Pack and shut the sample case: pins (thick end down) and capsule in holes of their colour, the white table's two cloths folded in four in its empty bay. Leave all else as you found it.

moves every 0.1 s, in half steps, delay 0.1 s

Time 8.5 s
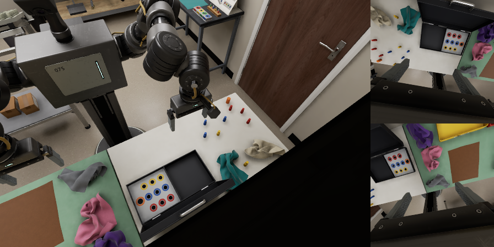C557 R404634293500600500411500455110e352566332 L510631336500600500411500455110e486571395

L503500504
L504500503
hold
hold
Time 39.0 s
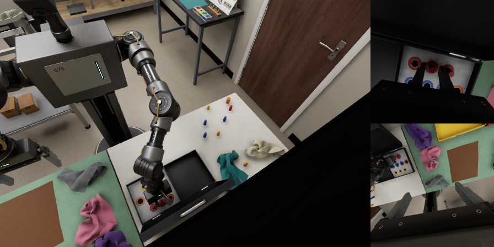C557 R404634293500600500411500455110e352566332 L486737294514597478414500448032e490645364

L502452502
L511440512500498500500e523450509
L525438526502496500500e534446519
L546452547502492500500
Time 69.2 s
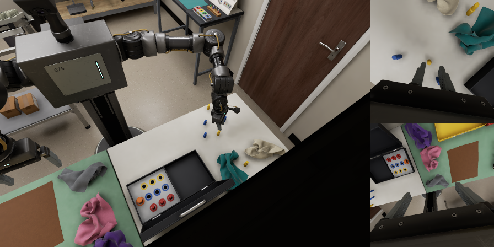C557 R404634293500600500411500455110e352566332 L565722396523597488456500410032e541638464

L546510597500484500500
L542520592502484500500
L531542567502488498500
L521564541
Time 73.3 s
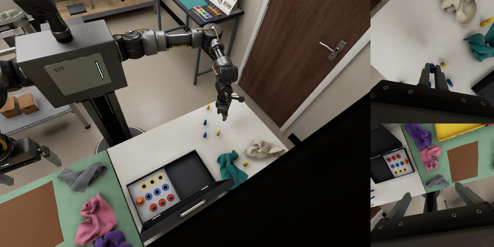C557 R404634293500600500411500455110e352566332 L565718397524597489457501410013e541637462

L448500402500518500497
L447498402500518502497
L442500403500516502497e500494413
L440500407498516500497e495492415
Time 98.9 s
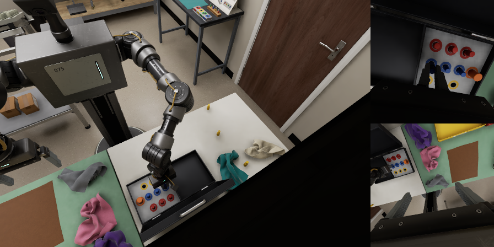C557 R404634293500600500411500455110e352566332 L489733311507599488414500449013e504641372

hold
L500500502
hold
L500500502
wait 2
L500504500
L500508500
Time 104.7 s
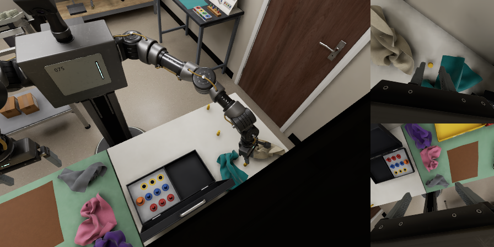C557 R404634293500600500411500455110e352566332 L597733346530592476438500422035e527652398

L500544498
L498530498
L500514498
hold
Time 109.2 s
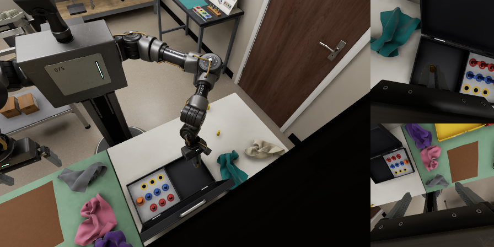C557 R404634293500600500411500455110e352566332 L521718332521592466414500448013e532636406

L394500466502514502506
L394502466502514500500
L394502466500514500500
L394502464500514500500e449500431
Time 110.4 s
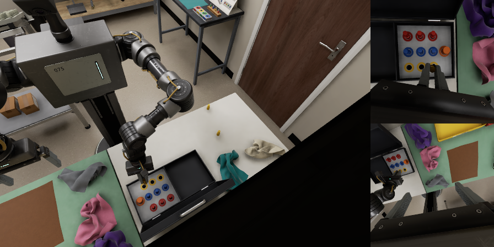C557 R404634293500600500411500455110e351566332 L463726312511592462404500474013e502642371

L500542500
L502528500
L500512500
hold
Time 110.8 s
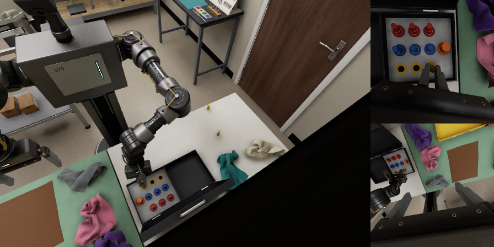C557 R404634293500600500411500455110e352566332 L463732312511592462404500474013e502648372

hold
hold
hold
L502502500
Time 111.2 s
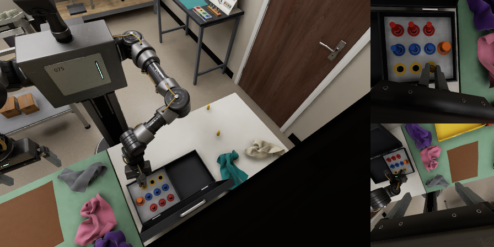C557 R404634293500600500411500455110e352566332 L463732312511592462404500474013e502648372

L502506500
L500510500
L500510500
L500510500
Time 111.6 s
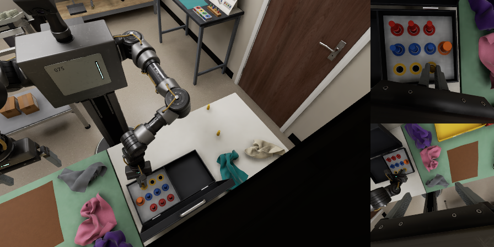C557 R404634293500600500411500455110e352566332 L463734312511592462404500474013e502650372

L500512500
L500514502
L500514500
L500512500
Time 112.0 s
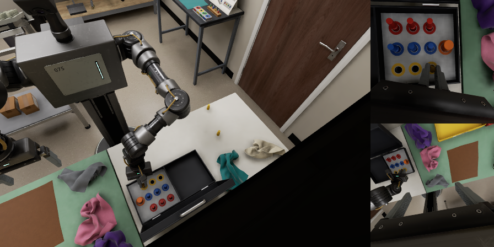C557 R404634293500600500411500455110e352566332 L463737312511592462404500474013e502651372

L500510500
hold
hold
hold
L500502500502500500515
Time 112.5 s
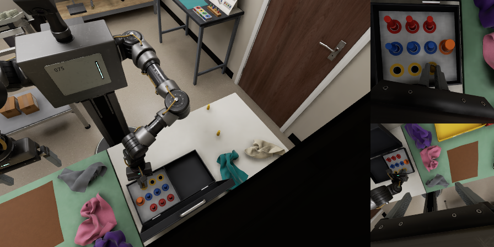C557 R404634293500600500411500455110e352566332 L463737312511592462404500474013e502652372

hold
hold
hold
hold
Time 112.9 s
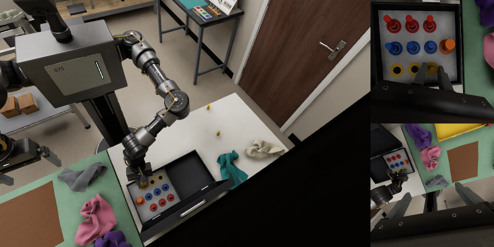C557 R404634293500600500411500455110e352566332 L463738312511592463404500474028e501652372

hold
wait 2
L500490500
L500480500
L500464500
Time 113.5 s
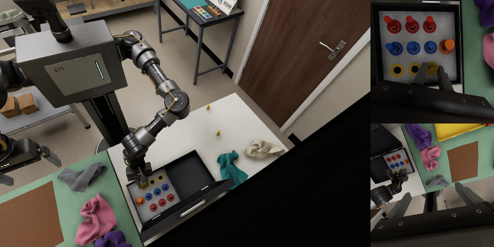C557 R404634293500600500411500455110e352566332 L463735312511592463404500474028e502651372

L501452504
L515440512500496500500e517452506
L533436525500494502500
L561454540502488500500
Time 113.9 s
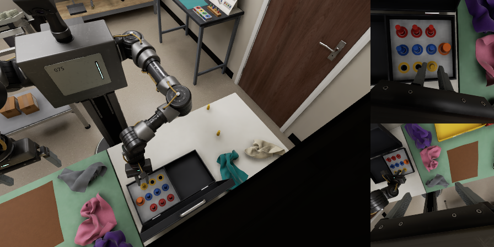C557 R404634293500600500411500455110e352566332 L467724315511592463404500471028e505643374

L579478557504486501503
L590494565506484503500e566484561
L594496565506484503500e564468563
L592496565504482503500e560470565
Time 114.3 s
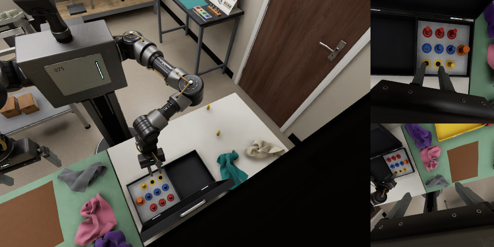C557 R404634293500600500411500455110e352566332 L483722326513593467408500462031e518639385

L590496565504482501500
L590500567504484501500
L592498565504484503500
L592498567506482503500
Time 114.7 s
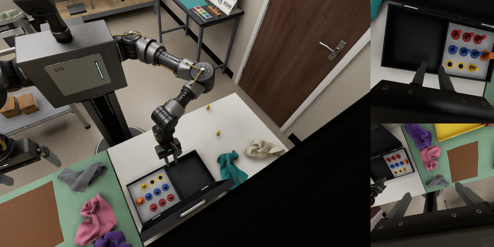C557 R404634293500600500411500455110e352566332 L503721341516594471414499450031e529637401

L588498568506482503500e540492580
L585498570504482503500e537490584
L583496574504482503503
L582498578504482503500
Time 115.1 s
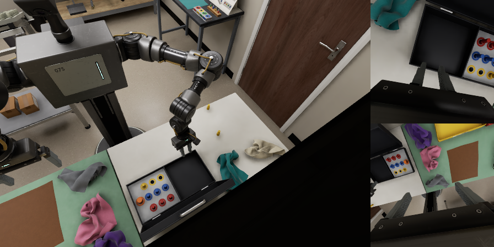C557 R404634293500600500411500455110e352566332 L520721355518595476421500439031e537635418

L580500583504480503500
L573500584504480503500
L567500588506480503500
L560500593506478503500
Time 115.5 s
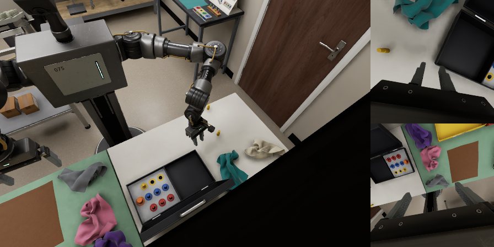C557 R404634293500600500411500455110e351566332 L535721372519596481430500429034e541636437

L556500596504478503500
L549500601503478504500
L543502605503478504500
L534502607503476504500
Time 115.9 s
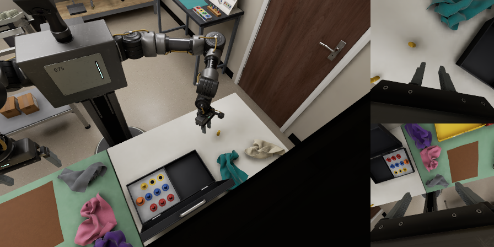C557 R404634293500600500411500455110e351566332 L544721390518597486440500420034e542637457

L526504610503476504500
L517504611503476504500
L513504613503478504500
L511504612503478504500
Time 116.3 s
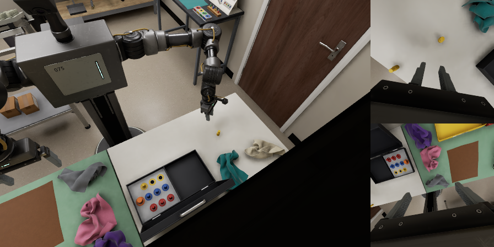C557 R404634293500600500411500455110e351566332 L548722413517598491454500411034e538639477

L509504610503478506500
L510510608503476506500e458512587
L511518602503478504500e457516579
L508540580501484504500
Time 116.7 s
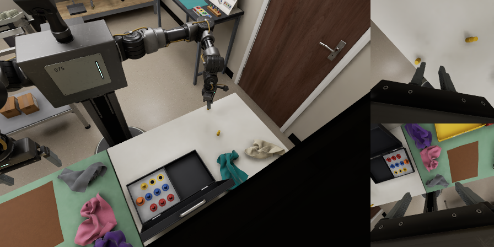C557 R404634293500600500411500455110e352566332 L550725437514599495470500405034e530641495

L505560551502490502500
L503570525
L501560506
L500542498
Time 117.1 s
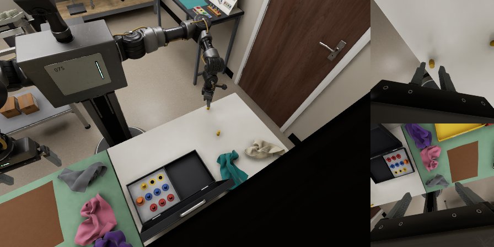C557 R404634293500600500411500455110e352566332 L551737441513599497473500404034e529642497

L500528500
hold
hold
hold
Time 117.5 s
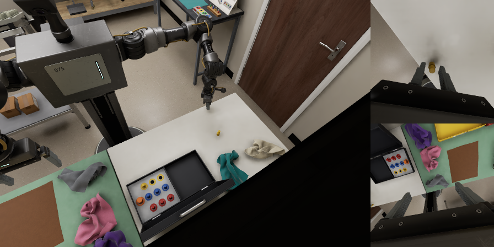C557 R404634293500600500411500455110e352566332 L551740441514599496473500404034e529642496

hold
hold
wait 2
L500500498
hold
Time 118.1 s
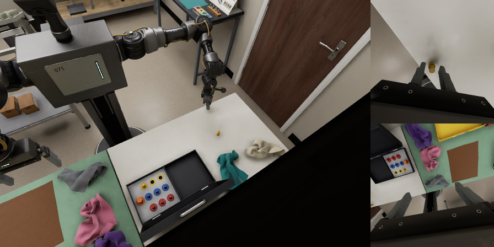C557 R404634293500600500411500455110e352566332 L551740441514599496473500404034e529642496

hold
hold
hold
L498500500500498500496
hold
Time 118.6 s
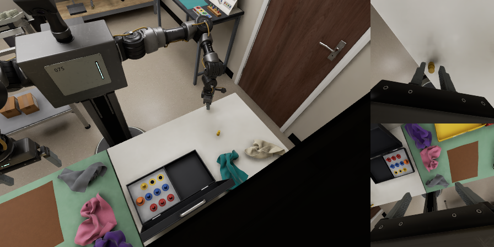C557 R404634293500600500411500455110e352566332 L551740441514599496473500404034e530642496

hold
hold
L500500500500500500496
hold
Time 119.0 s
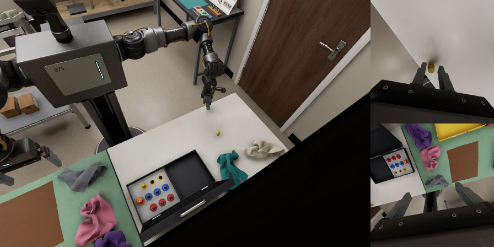C557 R404634293500600500411500455110e352566332 L551740441514599496474500404026e530642495

L500500500500500500496
hold
L500498500500500500496
hold
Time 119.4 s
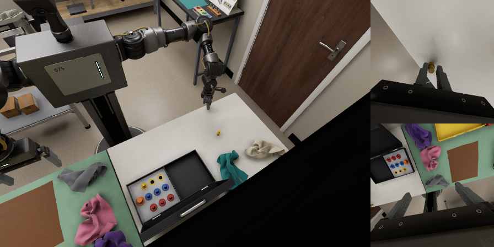C557 R404634293500600500411500455110e352566332 L551740441514599496474500404018e530642495

L500500500500500500496
hold
L500500500500500500496
hold
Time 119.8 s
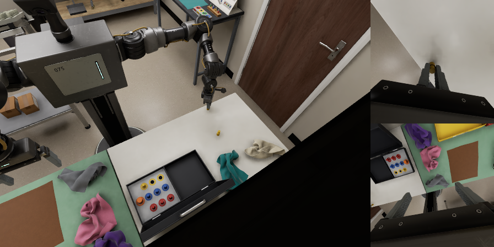C557 R404634293500600500411500455110e352566332 L551740441514599496474500404013e530642495

L498498500
L498492502
L500482500
L500466500
L500452500
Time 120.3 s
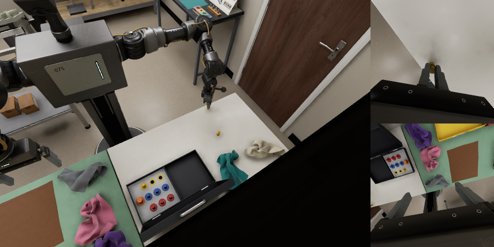C557 R404634293500600500411500455110e352566332 L551736441514599496473500404013e529642497

L498436498500502500500
L499426490
L495428463500506500500
L493438434502510500500
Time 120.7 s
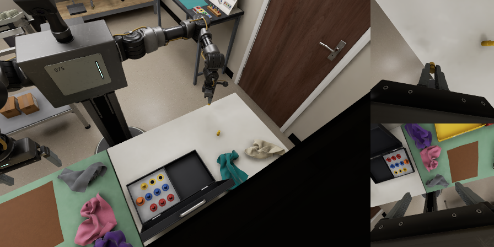C557 R404634293500600500411500455110e352566332 L550721437514599495471499404013e528641498

L490462410502516500500
L489484398500518500500
L488498393500518500500
L486500391500518500500
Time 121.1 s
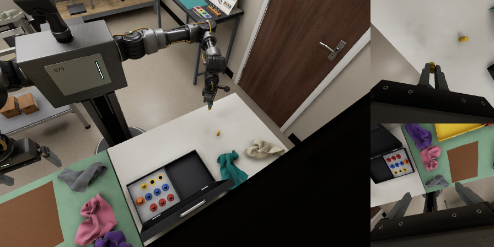C557 R404634293500600500411500455110e352566332 L548718419513599495461500408013e536639481

L486500393500518500500e528488399
L484500393498518500500e520486398
Re502500500 L480500394498518500500e516476399
L474500396500520500500e510476394
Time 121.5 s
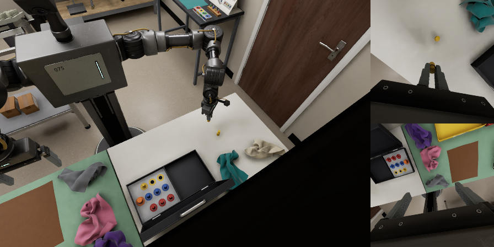C557 R404634293500600500411500455110e352566332 L544718395512599493448500415013e541636460

L469498399500520500500e504480396
L461498402500518500500e499486399
L452500405498518500500e494488406
L446500408498518500500
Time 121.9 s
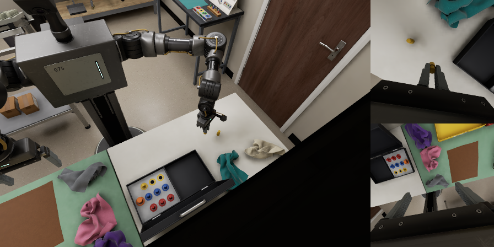C557 R404634293500600500411500455110e351566332 L536718375511599491437500422013e542632439

L441500409500518500500
L437500415500518500500
L431500416500518500500
L426500421498516500500
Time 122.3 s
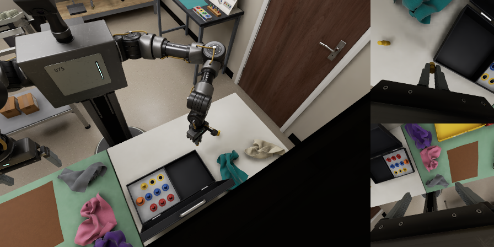C557 R404634293500600500411500455110e352566332 L523718358510599490428500430013e538632421

L421500425500516500500e467496413
L421500429500516500500e463492416
L416500432500516500500
L416502436500516500500
